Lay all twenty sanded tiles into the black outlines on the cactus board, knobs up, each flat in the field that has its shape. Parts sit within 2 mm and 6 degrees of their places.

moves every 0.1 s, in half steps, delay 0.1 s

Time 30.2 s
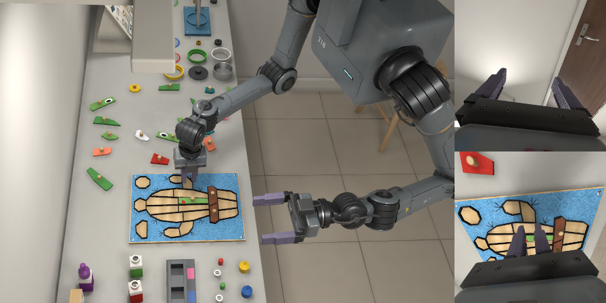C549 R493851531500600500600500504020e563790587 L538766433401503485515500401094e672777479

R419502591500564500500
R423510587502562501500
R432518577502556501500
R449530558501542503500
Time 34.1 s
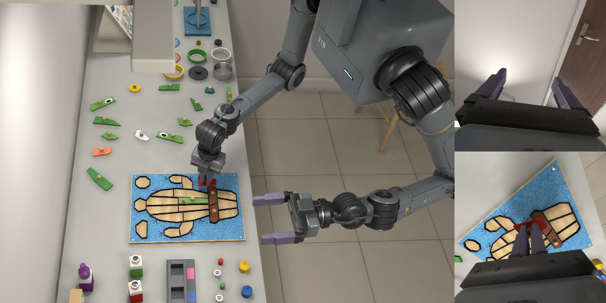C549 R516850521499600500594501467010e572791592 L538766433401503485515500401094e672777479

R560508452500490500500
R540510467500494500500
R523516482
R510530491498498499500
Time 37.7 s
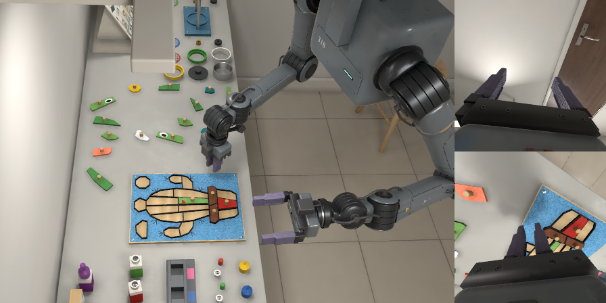C549 R515851546500600500557500418020e586790604 L538766433401503485515500401094e672777479

R458500606502564501500
R458502608502562501500
R456500607500562500500
R456500607500562500500
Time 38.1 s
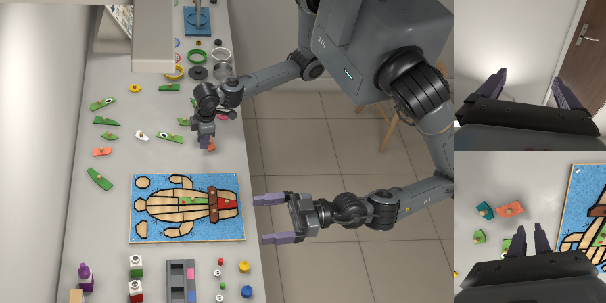C549 R506851570500600499513500401020e590790601 L538766433401503485515500401094e672777479

R457500605503562499500
R456500607503564499500
R456500607502562501500
R457500605502562501500
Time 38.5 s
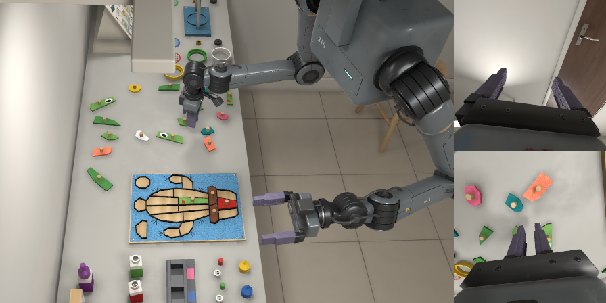C549 R496851593500600500465500406020e585791598 L538766433401503485515500401094e672777479

R457500605500562500500
R456500607500562500500
R456500607502562501500
R457498610502564501500
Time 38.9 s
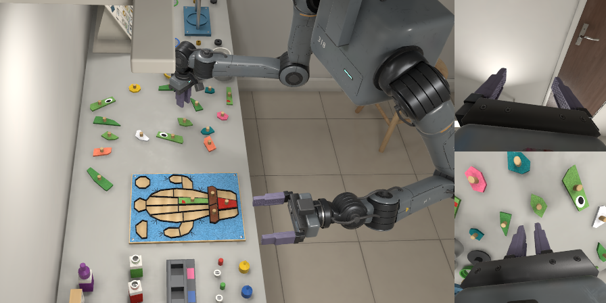C549 R487851617500600499426500433020e572791598 L538766433401503485515500401094e672777479

R459504604502560501500
R461514596502556501500
R468524580502546501500
R478534556500534500500
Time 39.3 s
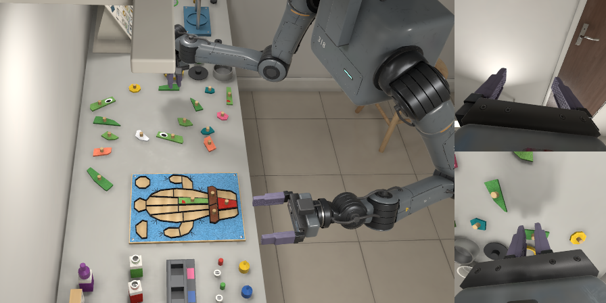C549 R478853639500600500404500472020e556789602 L538766433401503485515500401094e672777479

R486530531500518500500
R495516511502506501500
hold
hold
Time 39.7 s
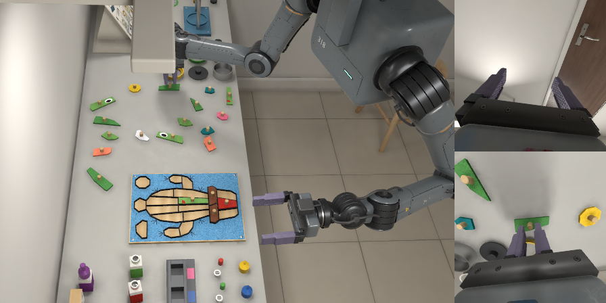C549 R476858645500600500401500484020e552788602 L538766433401503485515500401094e672777479

R500498500500500500500
hold
R500500500
R498508499
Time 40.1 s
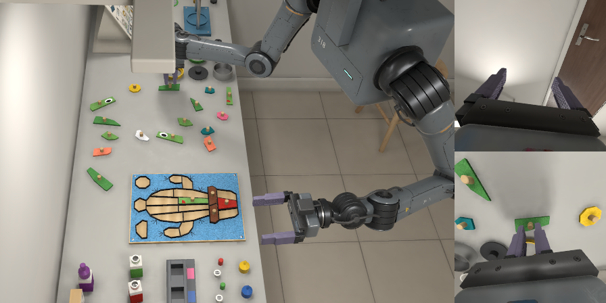C549 R476858645500600500401500484020e552788602 L538766433401503485515500401094e672777479

R498518499
R499522497
R501522498
R501516498
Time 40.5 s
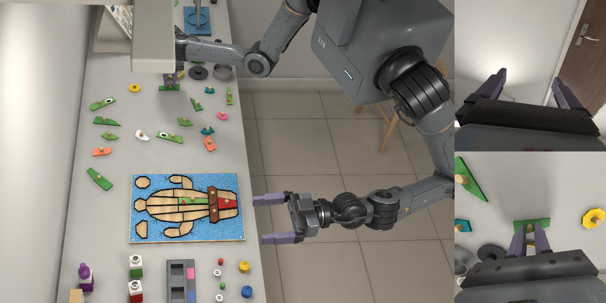C549 R476861645500600500401500484020e550787601 L538766433401503485515500401094e672777479

R500508500
hold
hold
R500500500500500500479
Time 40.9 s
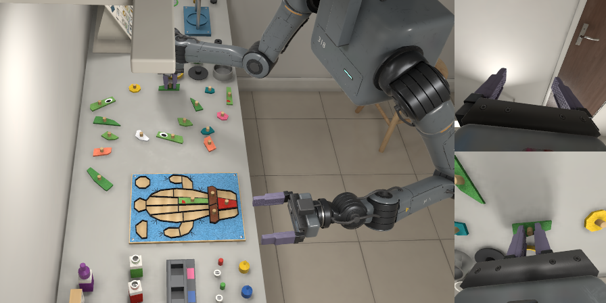C549 R476863645500600500401500484020e550787601 L538766433401503485515500401094e672777479

hold
hold
hold
hold
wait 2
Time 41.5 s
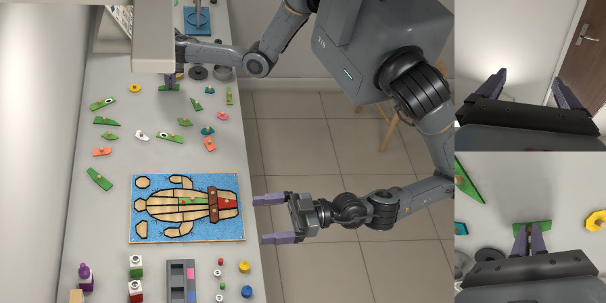C549 R476863645500600500401500484010e550787601 L538766433401503485515500401094e672777479

hold
R500474500
R501450498500498500500
R503448488500492500500
R506458472500482500500
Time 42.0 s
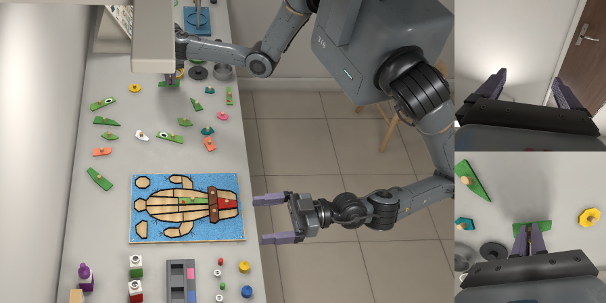C549 R476855644500600500402500481010e553788602 L538766433401503485515500401094e672777479

R510470446501466498500
R516478424501452498500
R519488406498440499500
R522498394498434499500
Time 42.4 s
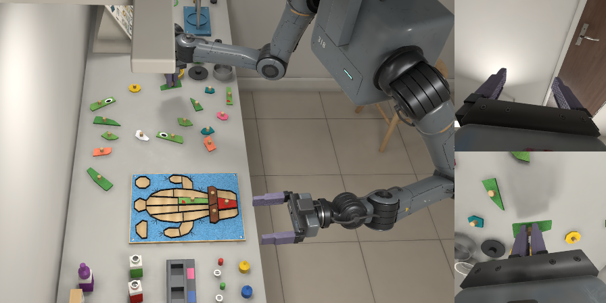C549 R479850628500600501414500449010e563790601 L538766433401503485515500401094e672777479

R522502390498430499500
R522500390498430499500
R521500391499430502500
R521500391499430502500
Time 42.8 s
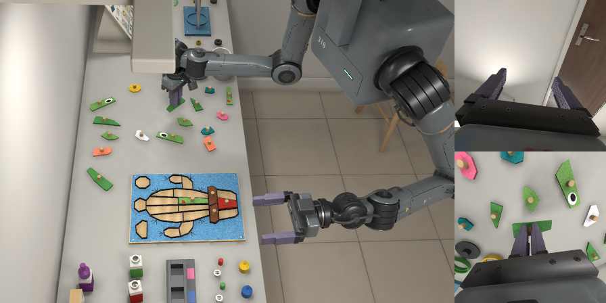C549 R484850604500600501452500412010e573791598 L538766433401503485515500401094e672777479

R522500390498430499500
R520500389498430499500
R519500391498430499500
R521500391500430500500
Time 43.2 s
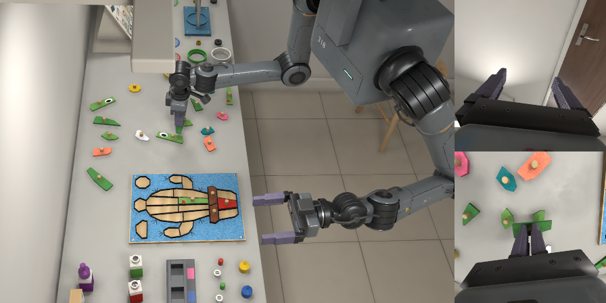C549 R488850580500600500504500400010e577791597 L538766433401503485515500401094e672777479

R521500391500430500500
R521500391498430499500
R522500390498430499500
R522500390498430499500
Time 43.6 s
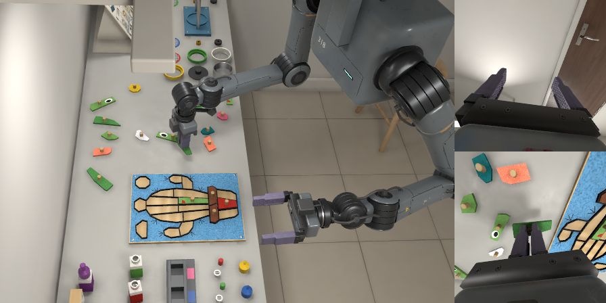C549 R493850555500600500555500417010e574791596 L538766433401503485515500401094e672777479

R521500391500430500500
R520500389500430500500
R520500389498430499500
R522498390498430499500
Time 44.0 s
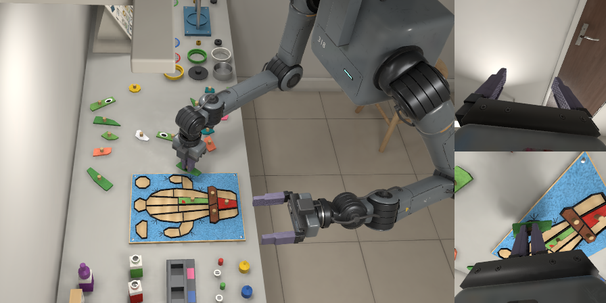C549 R498850531500600501590500457010e567791589 L538766433401503485515500401094e672777479

R522498390498430499500
R520500393498432499500
R517504405500440500500
R516508422500450500500
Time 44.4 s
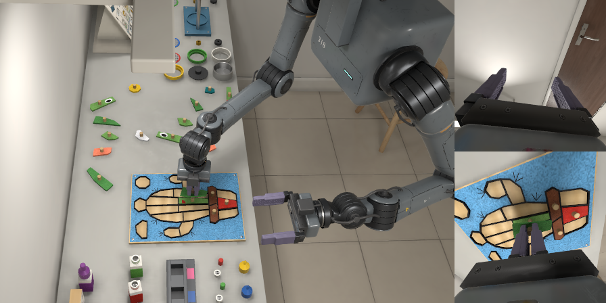C549 R502850508500600501600500507010e558788578 L538766433401503485515500401094e672777479

R511512448498466499500
R506516470498480499500
R501528487
R499538497
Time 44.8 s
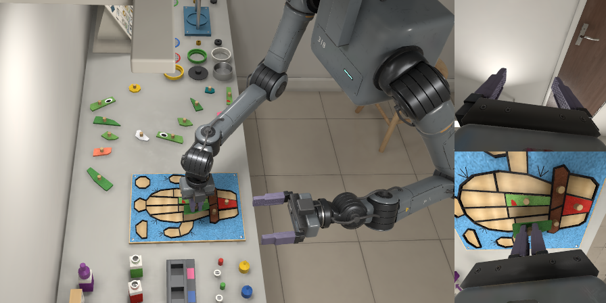C549 R504853500500600500597500525010e555786573 L538766433401503485515500401094e672777479

R499528502
hold
hold
hold
R500504500
